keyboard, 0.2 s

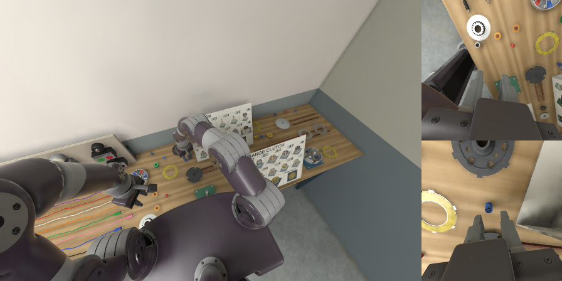R -154 843 461, 0 100 -1, 76 0 65, 30. L -268 596 145, 0 100 -1, 20 1 98, 29. Base. Camera 1754, 0 82 57, 100 0 0

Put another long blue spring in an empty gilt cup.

R> a4 f17 s2
